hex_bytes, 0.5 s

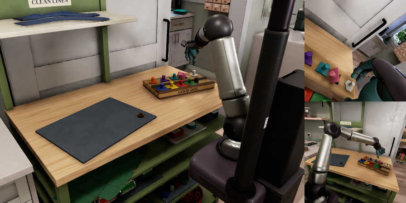R 229 453 1414, 10 97 24, -35 -19 92, 43, tips 15 16 125, 24 75 126, 6 75 126, -10 40 66, -22 39 59. Base. Camera 625, 1 45 89, 100 -2 0

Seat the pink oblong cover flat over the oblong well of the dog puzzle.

95E91393963B60D747CA68008567F38017C97F28007D97F18017F27FF80A801800800800800
